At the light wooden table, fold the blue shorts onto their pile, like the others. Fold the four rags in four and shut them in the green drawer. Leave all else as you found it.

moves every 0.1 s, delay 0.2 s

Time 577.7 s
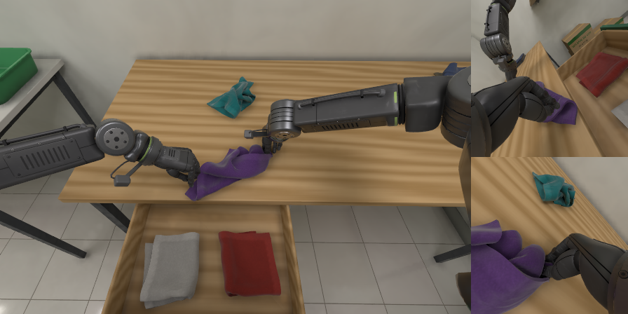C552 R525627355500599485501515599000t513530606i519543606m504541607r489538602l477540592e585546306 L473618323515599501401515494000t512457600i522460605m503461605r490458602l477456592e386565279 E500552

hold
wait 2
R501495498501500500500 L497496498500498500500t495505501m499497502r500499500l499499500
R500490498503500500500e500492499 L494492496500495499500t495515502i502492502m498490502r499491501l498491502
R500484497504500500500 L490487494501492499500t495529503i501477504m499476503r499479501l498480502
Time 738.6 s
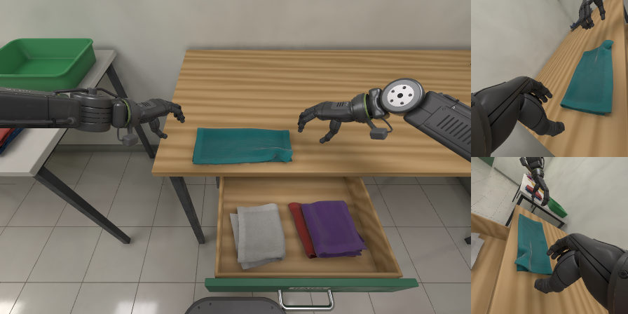C552 R551604351477597505414477546049t512508604i517570605m504570605r489571602l477573592e617568276 L460604359521595522433530432050t513492604i518429605m503430605r490429602l477427592e396528287 E500552

R466502499500491494500 L521502518496515506500
R463502499500490494500e479499526 L525502518497516506500
R461504499500489493500 L529502518497517506500e536508527
R460504498500489493500 L532503516496518506500e536515526
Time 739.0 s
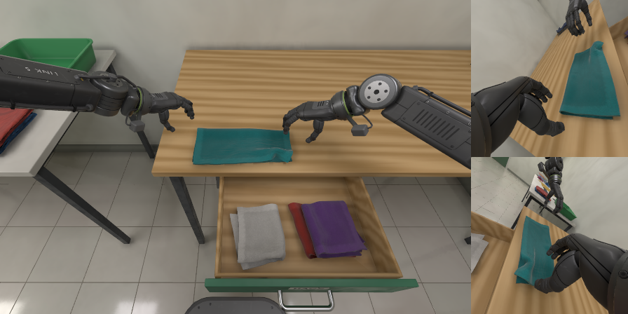C552 R540605351484599503409484537049t512508604i517570605m504570605r489571602l477573592e611568284 L466605365517598514420522444050t513492604i518429605m503430605r490429602l477427592e408526296 E500552

R459506498501489493500 L534504515496518507500e536521525
R458506498500490494500 L535505513496518507500e538524524
R457507498500490494500 L538506512497518507500e540528523
R456509497500491495500 L543508509498517506500e542532521
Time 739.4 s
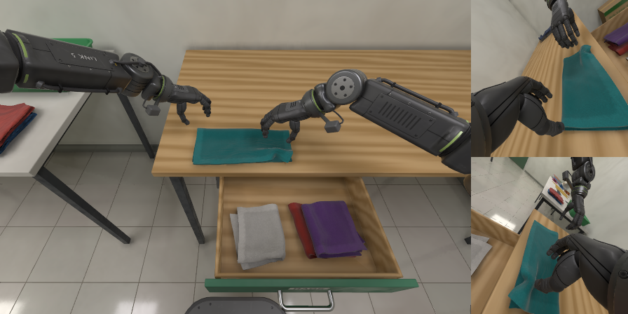C552 R526607350492600501403492525049t512508604i517570605m504570605r489571602l477573592e602568293 L477606370511599506408513462050t513492604i518429605m503430605r490429602l477427592e420531305 E500552

R456511496500491496500 L549510507499515505500e545536519
R461513495500492497500 L550512505499513504500e546538514
R468514496500493498500 L547515504500511504500e549536511
R480517497500495499500 L534518502500509503500
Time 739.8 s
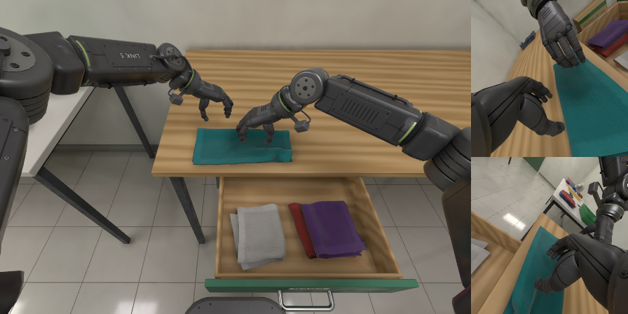C552 R511611350498600500401498513049t512508604i517570605m504570605r489571602l477573592e590569301 L492610374504600501402504481050t513492604i518429605m503430605r490429602l477427592e435543311 E500552

R489518498501496499500 L521520500500507502500
R496520498 L509522499500504501500
R498520498 L503523498
R500514499500500500500 L500516499
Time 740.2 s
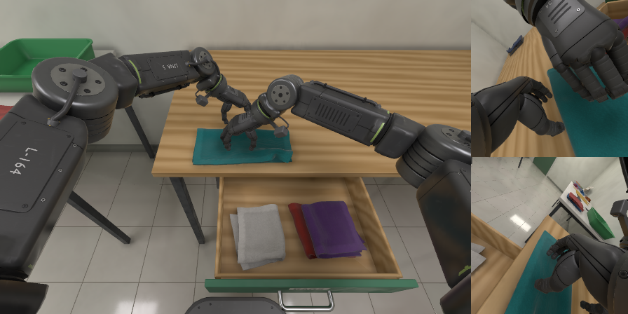C552 R504617349500600500400500507049t512508604i517570605m504570605r489571602l477573592e584572303 L503617375501600499400501492050t513492604i518429605m503430605r490429602l477427592e447553313 E500552

R500507499 L499508499
hold
hold
hold
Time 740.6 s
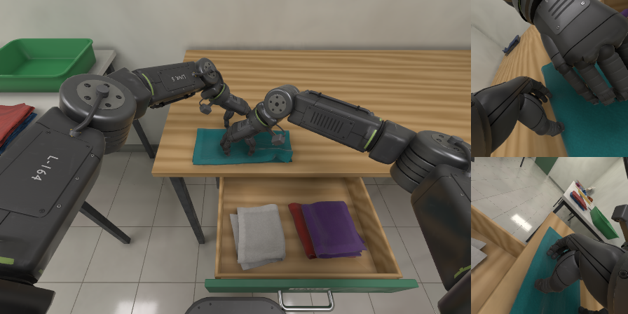C552 R504622349500600500400500507049t512508604i517570605m504570605r489571602l477573592e584574302 L504622375501600500400500493050t513492604i518429605m503430605r490429602l477427592e449556313 E500552

hold
hold
L499498498
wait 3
R500503499 L499503497
